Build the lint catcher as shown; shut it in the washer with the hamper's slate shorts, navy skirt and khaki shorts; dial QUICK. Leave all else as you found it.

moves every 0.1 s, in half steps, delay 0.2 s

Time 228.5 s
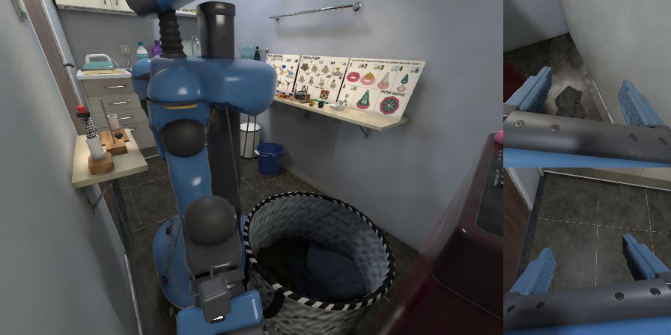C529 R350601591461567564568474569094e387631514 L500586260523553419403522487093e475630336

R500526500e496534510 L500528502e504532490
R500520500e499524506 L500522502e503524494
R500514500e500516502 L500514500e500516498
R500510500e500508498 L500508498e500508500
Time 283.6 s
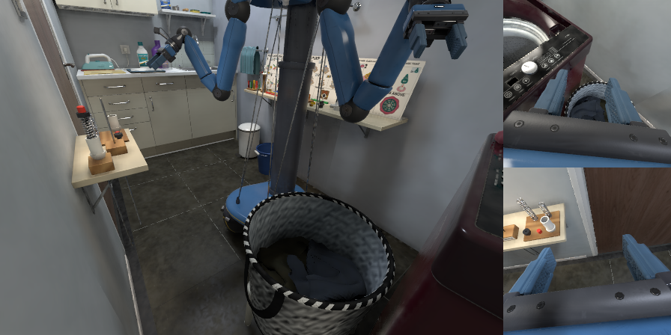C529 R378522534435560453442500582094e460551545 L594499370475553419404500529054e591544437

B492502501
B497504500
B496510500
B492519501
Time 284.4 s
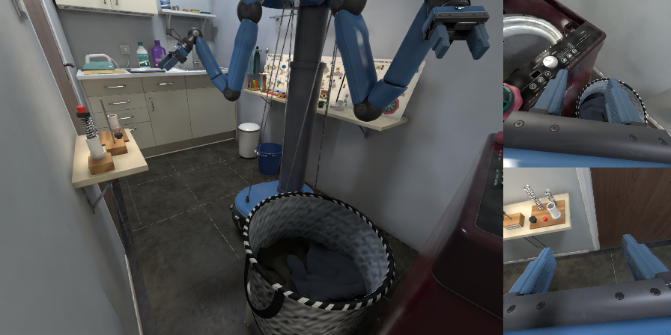C529 R392523535435560453441500581094e475551549 L609499372476553419404500528054e607544441

B481541502
B481541502
B483538502
B484535502
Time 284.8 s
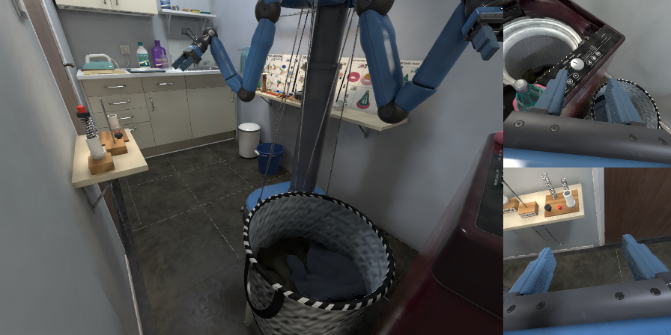C529 R412522529436560453441500581094e494551544 L631500368477553418404500528054e626544438

B486529501
B489522501
B494515501
B497507500
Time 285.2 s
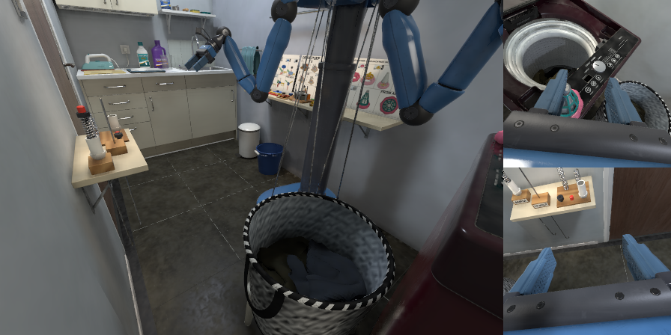C529 R429522525435560453441500580094e510551540 L648500364477553418404499527054e643544434

hold
hold
hold
hold
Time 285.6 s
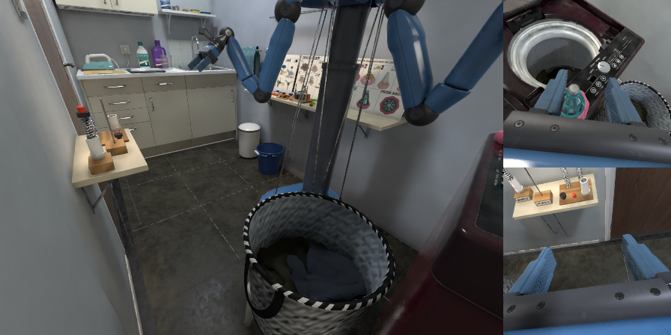C529 R431522524436560452441500580094e514551539 L650500364477553418404500527054e648544433

hold
L510516486506488499497
L516528474511476496496
L514532474513474494500
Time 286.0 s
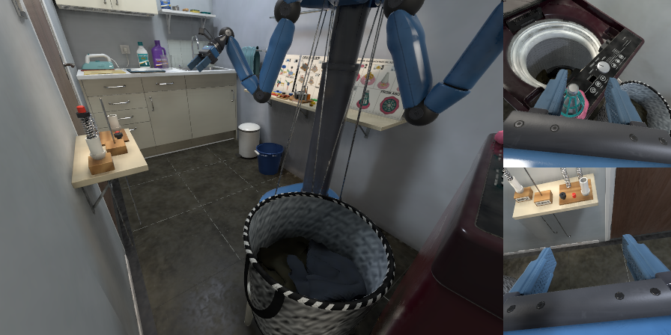C529 R431522524436560452440500580094e514551539 L650500363478553418403500526054e648544433

L513530480511476494500
L510528487509484495500
L505526495506492499500
L502524498504498501500
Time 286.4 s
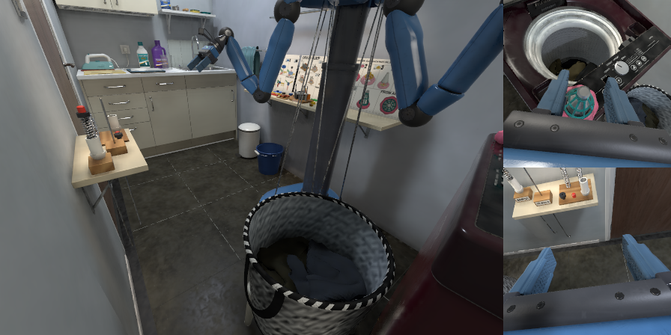C529 R431522524436560452441500580094e514551539 L653506359493560421400502509050e642545432

L500522500504500501500
L500514502
hold
hold
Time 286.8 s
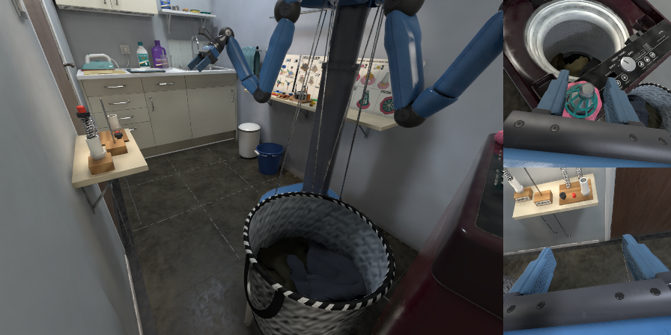C529 R431522524436560452441500580094e514551539 L654512358496564423400502506050e640546434

L500498500500500498460
L500498500500500500460
L500500500500500500460
L502500500500500500460
L500500500500500500473
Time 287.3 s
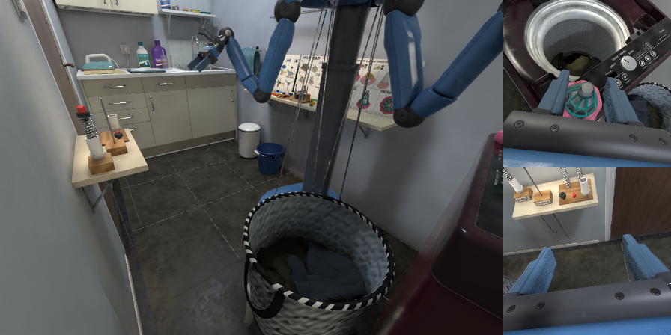C529 R431522524436560452441500580094e514551539 L654512358496564423400502506042e640547434

hold
hold
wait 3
L500478500496500499500
L501460496492500501500
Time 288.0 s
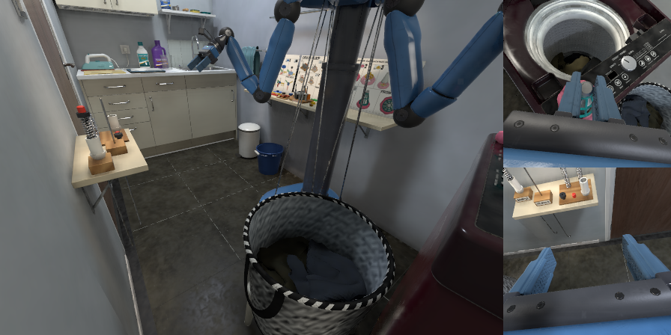C529 R431522524436560452441500580094e514551539 L654513358497564423400502506020e640547435

L503460484492500501500
L503468470494500501500
L504482448498500500500
L506496428502498498500
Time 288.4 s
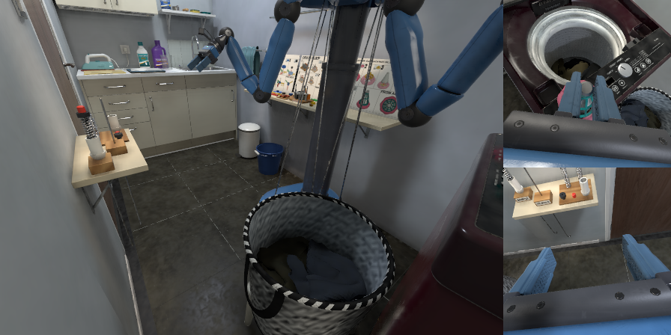C529 R431522524436560452441500580094e514551539 L654506356496561421400502506020e642544430

L507502418504498499500
L508502416504498499500
L508502416504498499500
L507502418504500499500
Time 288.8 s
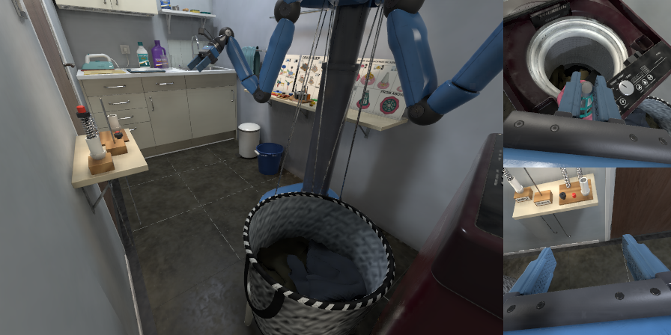C529 R431522524436560452441500580094e514551539 L655504344497561421400502505020e643539421

L508502416507500497500
L508504416507498497500
L508504416504498499500
L508502416504498499500
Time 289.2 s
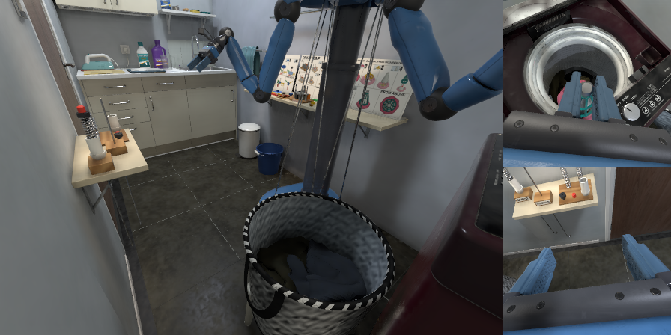C529 R431522524436560452441500580094e514551539 L657505323498565424400503505020e643532411

L508502416504498499500
L507502422504498499500
L505500454
L502498486
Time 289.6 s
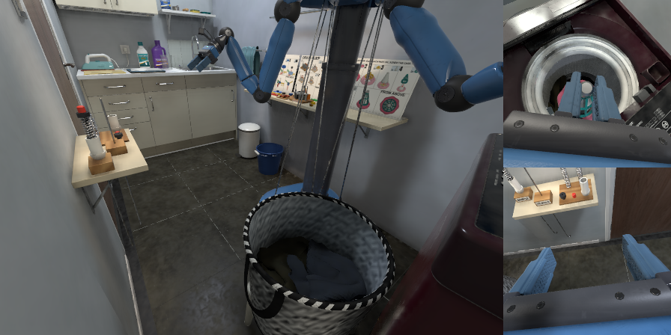C529 R431522524436560452441500580094e514551539 L658507304500569427400504504020e643523401

hold
L500498502
hold
hold
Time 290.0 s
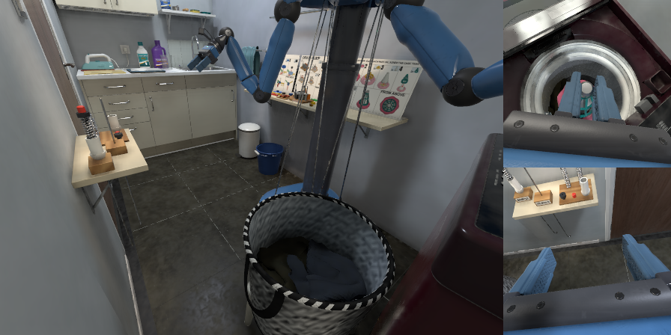C529 R431522524436560452441500580094e514551539 L659507298500569428400504504020e642519398

L500536490507500497500
L497572479515498494500
L496586475517498495500
L496584477517498495500
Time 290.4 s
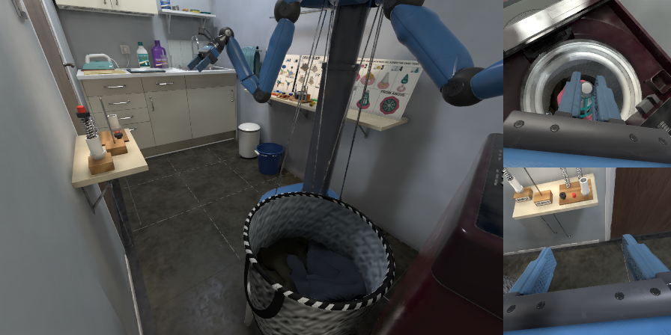C529 R431522524436560452441500580094e514551539 L659510297501571429400505504020e642519398

L497584483515498496500
L496584487515498496500
L497584495514498498500
L496584499512500500500
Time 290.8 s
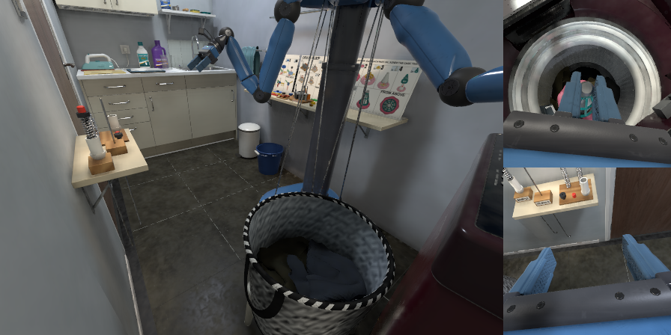C529 R431522524436560452441500580094e514551539 L658529292505579439400508503020e639519397

L495588503512500502500
L495586505512500502500
L495584507512500502500
L495582507510500502500
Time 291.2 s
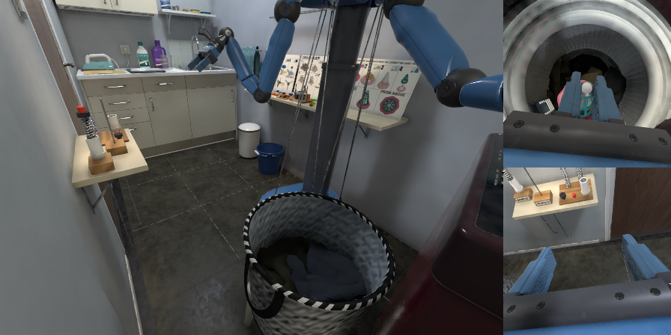C529 R431522524436560452441500580094e514551539 L657549291505585448400508504020e638520397

L495576507510500502500
L495574507510500500500
L492568509508500499500
L492564511508500501500
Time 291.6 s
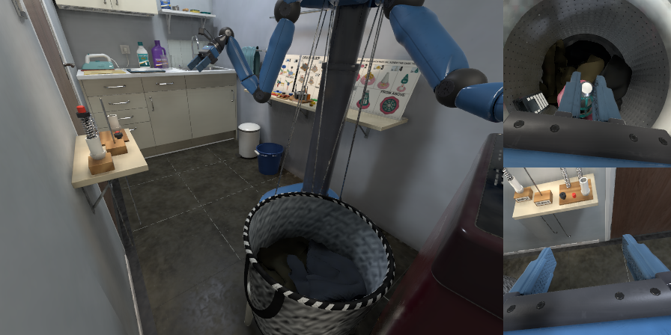C529 R431522524436560452441500580094e514551539 L656568292504590456400507504020e637519397

L494554509506500501500
L495544507506500501500
L495536507
L495530505504500501536
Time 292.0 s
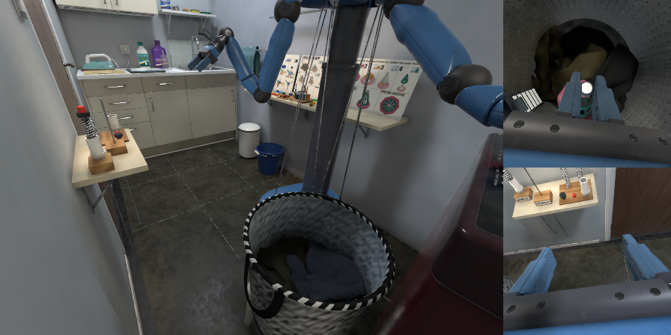C529 R431522524436560452441500580094e514551539 L654582294504592461400506505020e637517395

L497520506
hold
hold
hold
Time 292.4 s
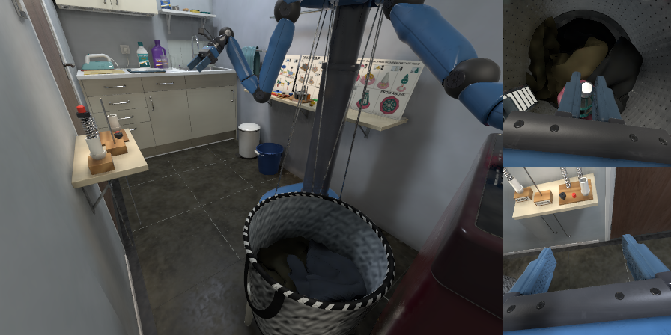C529 R431522524436560452441500580094e514551539 L653589295503593463400506505025e637514393

hold
hold
hold
hold
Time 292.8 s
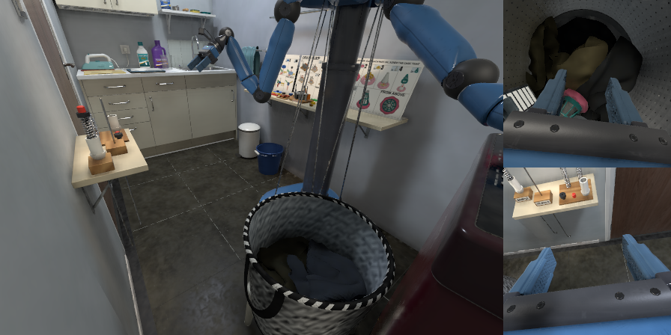C529 R431522524436560452441500580094e514551539 L653589295503593464400506505056e637514393

hold
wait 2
L505466497498500500500
L509434493496500499500
L511422496494500499500
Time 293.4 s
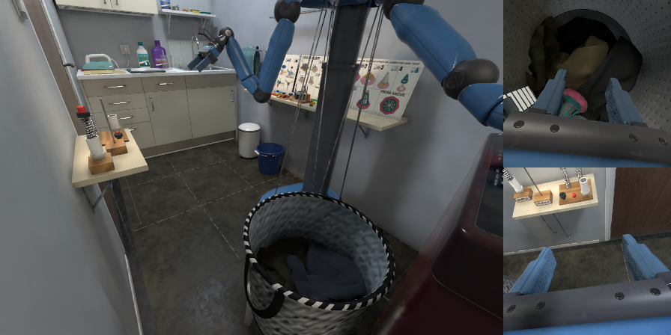C529 R431522524436560452441500580094e514551539 L653588295503593464400505505056e637514393

L511420498494502499505
L512416498492504497500
L514414502491506494511
L515410505491506492500
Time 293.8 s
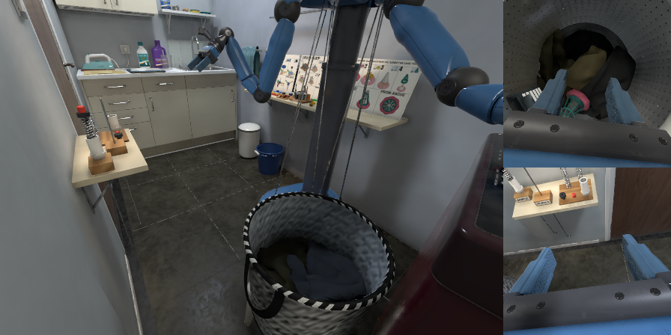C529 R431522524436560452441500580094e514551539 L656571294504591459400507506056e637519396

L515408507491508492508
L517404507489508492500
L517404507489508492506
L517404507489508492500
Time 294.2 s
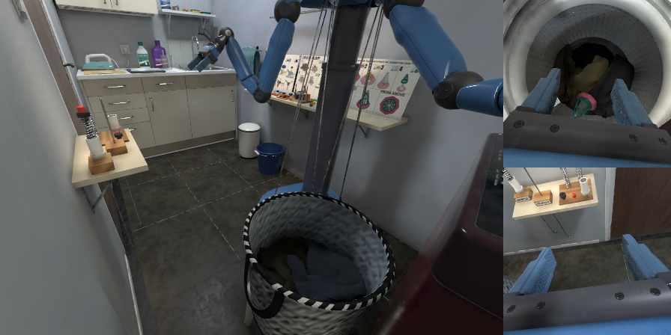C529 R431522524436560452441500580094e514551539 L659550296506587452401513510072e638521399

L515412507491508492500
L509448506495506495500
L504484501
hold
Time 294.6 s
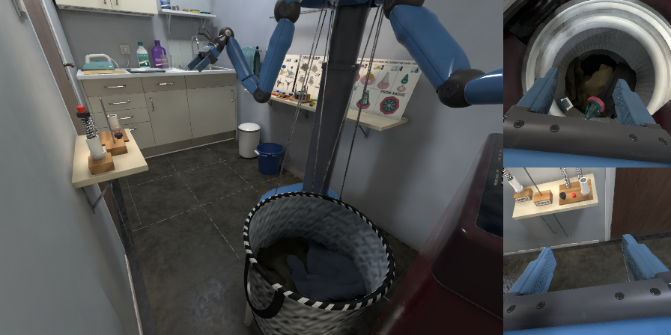C529 R431522524436560452441500580094e514551539 L663531297508583445403520515078e640520398

hold
L519460505495506491500
L539420508491512480500
L549406510490514476500
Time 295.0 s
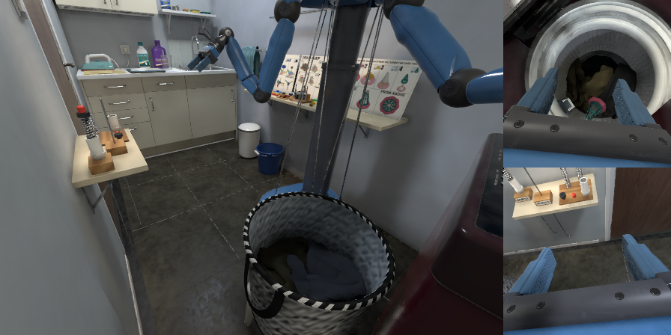C529 R431522524436560452441500580094e514551539 L663530297508583444403521516078e641520398

L549412510492516476500
L549414508492516476500
L550418504494514477500
L555422501494512477500
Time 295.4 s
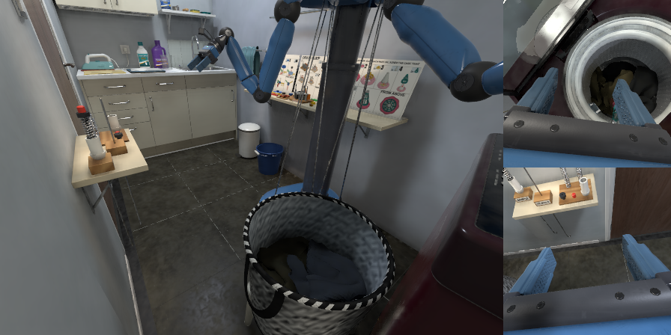C529 R431522524436560452441500580094e514551539 L674509299516576437411539524078e645516396

L557426501496512477503
L561430500498510477500
L563432498500510476504
L565438497502510476500
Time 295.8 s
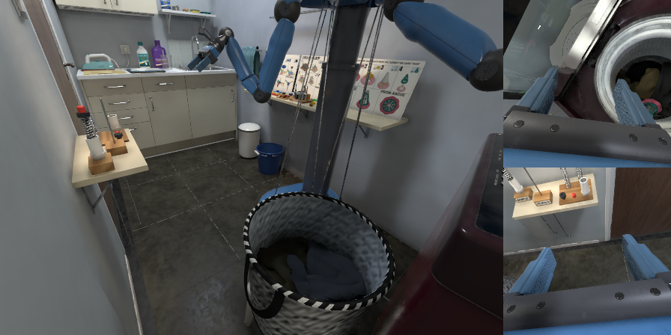C529 R431522524436560452441500580094e514551539 L686492300522570432422555531078e651508393

L566442493502508478500
L570444491504506476500
L572448492506506477504
L575450490506506477500
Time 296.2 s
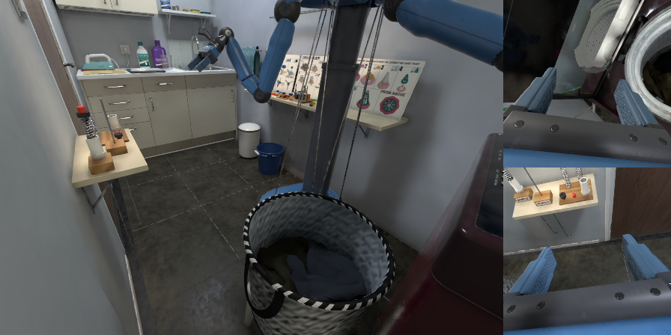C529 R431522524436560452441500580094e514551539 L701479298530566431436567537082e658497390

L573450490506506477500
L575448490506506477500
L573450490506506477504
L575450490506506477500
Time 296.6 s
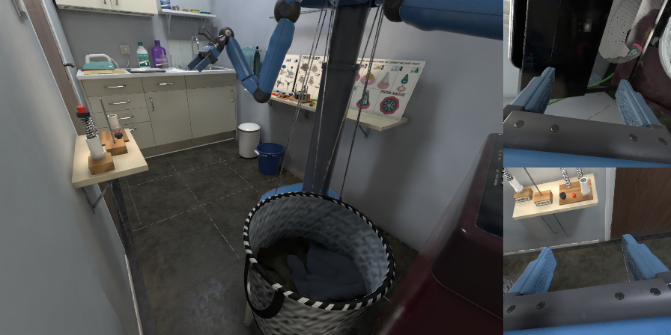C529 R431522524436560452441500580094e514551539 L717468296538564433451575543086e665484389

L569452489504506478500
L541470495502504486500
L512490498
hold
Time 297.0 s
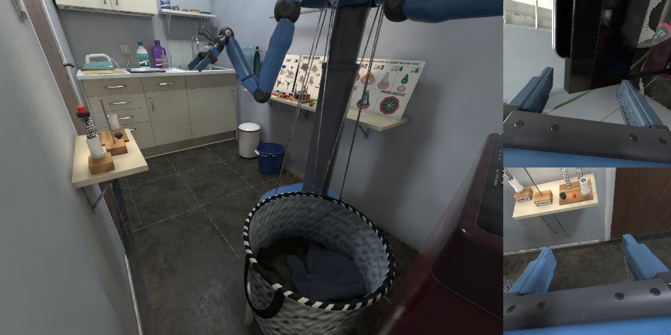C529 R431522524436560452440500580094e514551539 L733457293545559433466580548090e671467389

hold
hold
hold
L509508495500496500500
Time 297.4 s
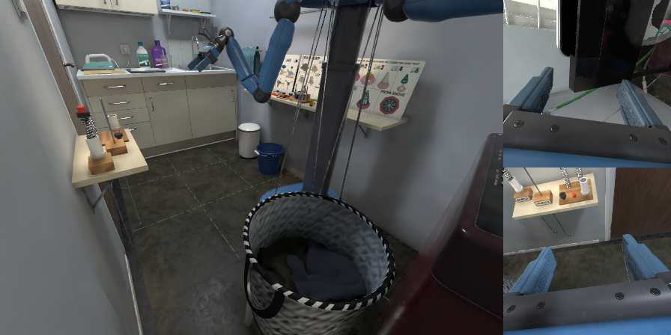C529 R431522524436560452441500580094e514551539 L733457293545559433466581549090e671465390

L518516491500492500504
L518518491498490500500
L516518490498492500500
L511520494
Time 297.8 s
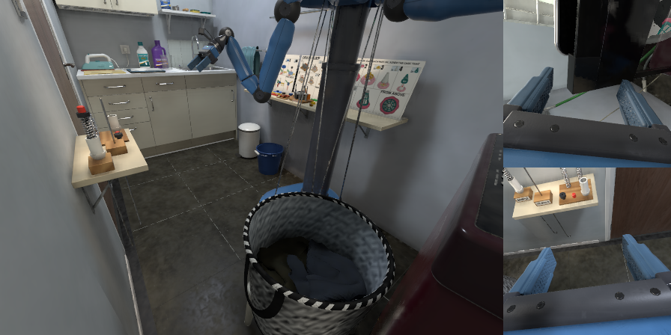C529 R431522524436560452441500580094e514551539 L735459292547559435465581548090e671463390

L506518499500498498500
L504520501
L500518500
L488512510496500497500
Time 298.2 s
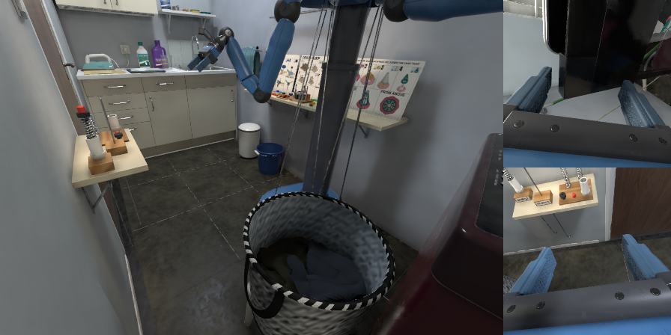C529 R431522524436560452441500580094e514551539 L738463291550559437464581546094e671464389

L478506523493500495500
L471504530493500495500
L468506533493500495500
L464508537495500495500
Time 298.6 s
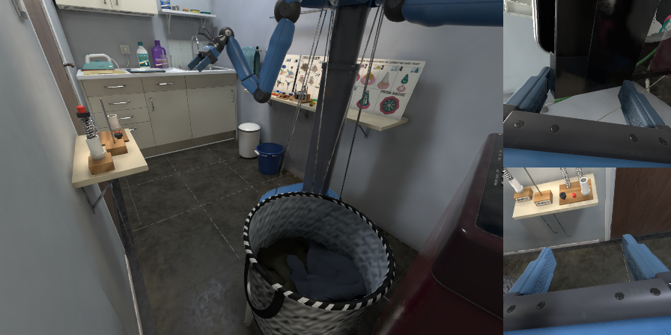C529 R431522524436560452441500580094e514551539 L736465293552555435465583543094e670475390

L457508542497502495500
L445504542500504498500
L432500544504506503500
L420500544507508505500
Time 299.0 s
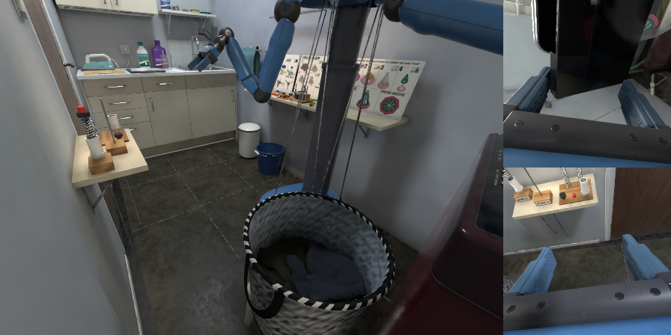C529 R431522524436560452441500580094e514551539 L726466303554548431470587538094e666492392

L412506544511508508500
L414518545511508508500
L416528545511508508500
L418538543511506508500
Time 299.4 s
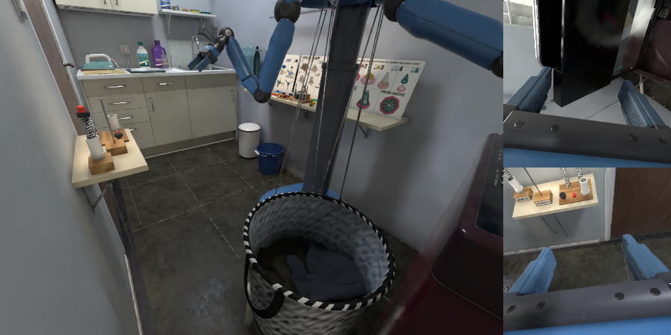C529 R431522524436560452441500580094e514551539 L708467313548554431469584544094e661501393

L425540538511504506500
L454526521508504503500
L485510504
hold
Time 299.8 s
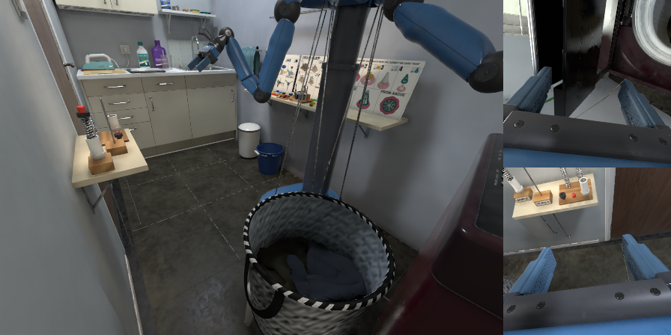C529 R431522524436560452441500580094e514551539 L692474322544560433467580550093e653510395

hold
L499496492502502500488
L498492488500502500476
L496488485498502498500
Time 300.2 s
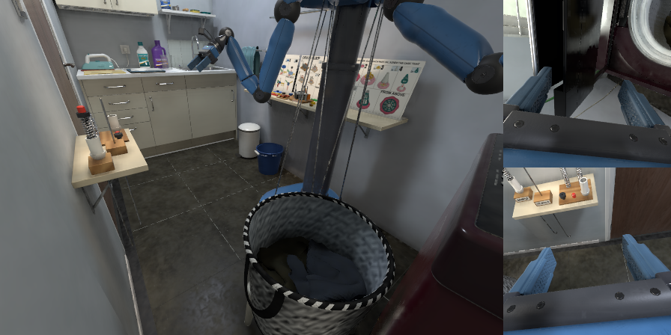C529 R431522524436560452441500580094e514551539 L691475323543561433467580551093e652511395

L494486487496502497469
L495486491494500497500
L495484493491500494500
L493478495486502490500
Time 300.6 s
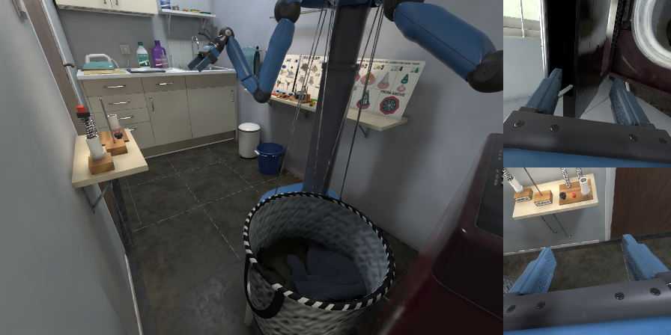C529 R431522524436560452441500580094e514551539 L691472321544559432468581549061e652509394

L490476498484502487500
L492484501489500492500
L498496502496500497500
L502496498
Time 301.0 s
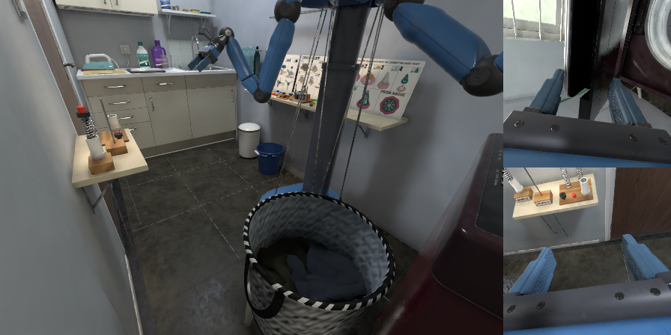C529 R431522524436560452441500580094e514551539 L689469320547549427474587541063e650512395

hold
L502500498502500500517
L503512496511502508500
L498530498520502513524
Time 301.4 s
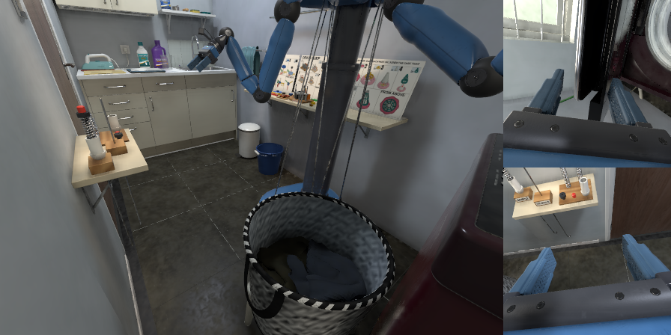C529 R431522524436560452441500580094e514551539 L689469320547549427474587541063e649512395

L487550506520502511500
L473564518515504509531
L461568526511504508500
L459570528509504506500
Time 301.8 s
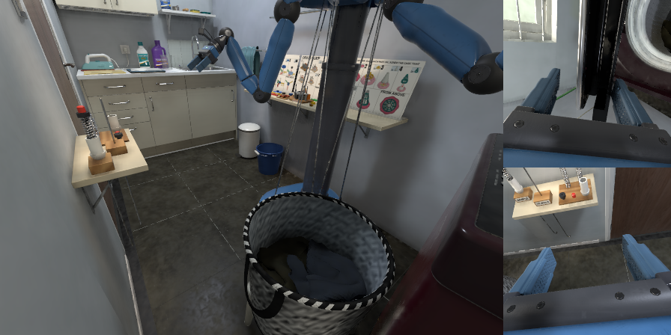C529 R431522524436560452441500580094e514551539 L686476322542562433468579553080e650511394

L460574524508506503500
L461580518507506505500
L461584514507504505500
L462586510507504505500
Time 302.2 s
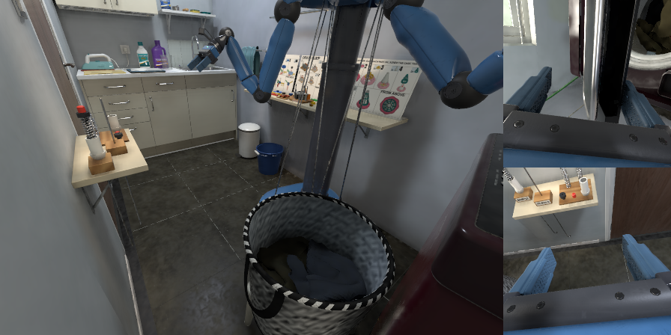C529 R431522525436560452440500580094e514551539 L677493329537569437466573560094e645521400

L465584504507502505500
L470582499507502505500
L474580496509502508500
L479576494509500508500
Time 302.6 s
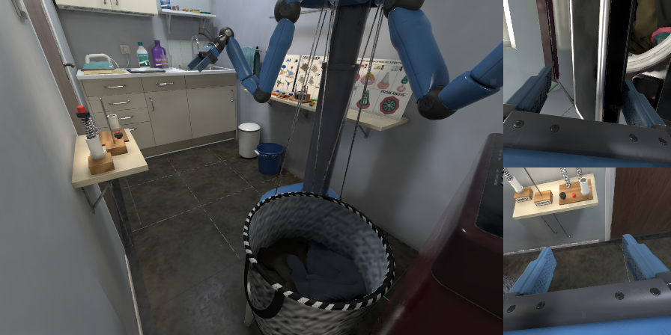C529 R431522525436560452440500580094e514551539 L670511333533574442465567565094e639532410

L485566491505500505500
L489558490505500505500
L491542490505500505500
L491532490504500503500
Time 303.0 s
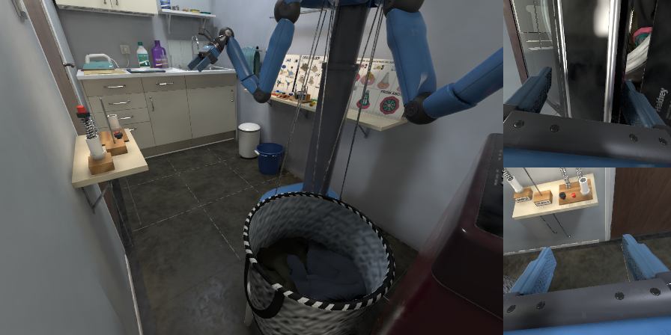C529 R431522525436560452441500580094e514551539 L666527334529580447462560571094e636538417

L488518496502500502500
L487506504
L486496510
L486492512500500500500
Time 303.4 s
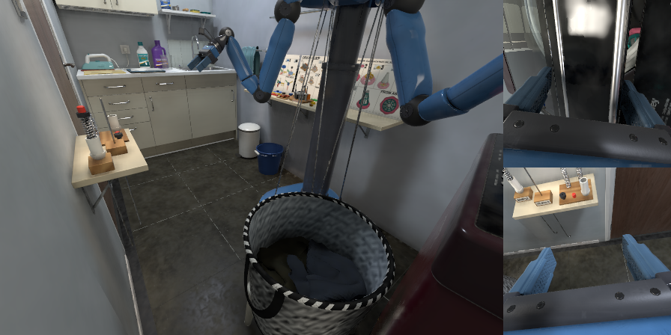C529 R431522524436560452441500580094e514551539 L664534334527582450461557573094e634540420

L485490516
L487492518
L487496518
L485498516
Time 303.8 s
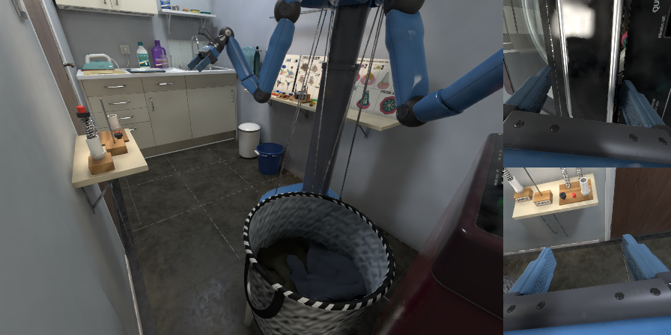C529 R431522524436560452441500580094e514551539 L660534336527582450461557572094e633541422

L481488515500502500500
L476480510500504500500
L471466505498508498500
L469456501496510497500
